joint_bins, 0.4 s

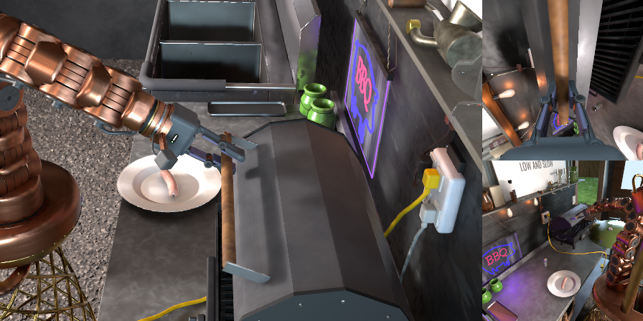R joints 33 1 18 25 12 11 31, 548 -302 396, 86 1 -52, -52 0 -86, 18. Torso joints 622. Camera 513 -1240 995, 5 84 -54, 100 -3 3

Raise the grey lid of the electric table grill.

104 137 112 109 147 139 153 35 128
